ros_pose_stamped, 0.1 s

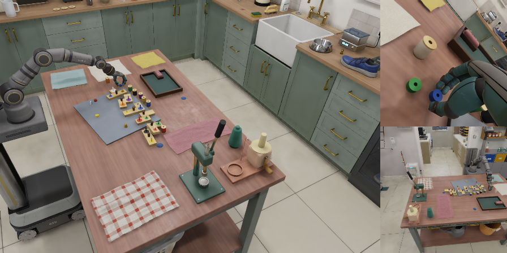R 671 35 16, 0 0 -100, 100 -3 0, 23, tips 12 22 105, 20 58 105, 6 57 106. Base. Camera 243 -1625 1084, 39 65 -65, 88 -48 4
pose: {position: {x: 0.6708, y: 0.0348, z: 0.0163}, orientation: {x: 0.719, y: 0.695, z: 0.000, w: 0.000}}
gripper: {position: 0.0228}
thumb: {thumb_x: 0.0121, thumb_y: 0.0223, thumb_z: 0.1047}
index: {index_x: 0.0198, index_y: 0.0584, index_z: 0.1054}
middle: {middle_x: 0.0060, middle_y: 0.0570, middle_z: 0.1057}
base: {forward: 0.0000, left: 0.0000, turn_left: 0.000}

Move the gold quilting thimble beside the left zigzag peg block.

pose: {position: {x: 0.6699, y: 0.0320, z: 0.0388}, orientation: {x: 0.719, y: 0.695, z: 0.000, w: 0.000}}
gripper: {position: 0.0300}
thumb: {thumb_x: 0.0122, thumb_y: 0.0179, thumb_z: 0.1047}
index: {index_x: 0.0198, index_y: 0.0611, index_z: 0.1054}
middle: {middle_x: 0.0060, middle_y: 0.0606, middle_z: 0.1057}
base: {forward: -0.0001, left: 0.0000, turn_left: 0.000}
